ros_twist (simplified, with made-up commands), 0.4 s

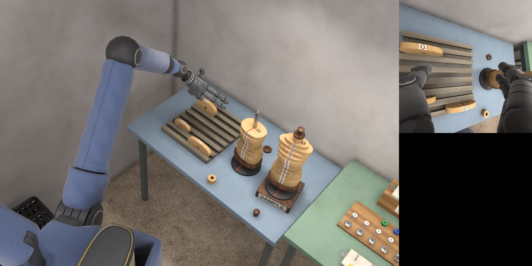R -148 -1137 216, -57 -26 -78, -78 45 43, 146, tips 0 -86 176, 15 83 178, -15 84 178. Base. Camera -445 397 1645, 15 -67 -73, -96 -29 7

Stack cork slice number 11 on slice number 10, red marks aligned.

twist: {linear: {x: 0.081, y: -0.163, z: -0.089}, angular: {x: 0.20, y: -0.67, z: -0.05}}
gripper: {position: 0.146}
thumb: {thumb_x: 0.000, thumb_y: 0.000, thumb_z: 0.000}
index: {index_x: 0.000, index_y: 0.000, index_z: 0.000}
middle: {middle_x: 0.000, middle_y: 0.000, middle_z: 0.000}
cmd_vel: {linear: {x: 0.000, y: 0.000}, angular: {z: 0.000}}
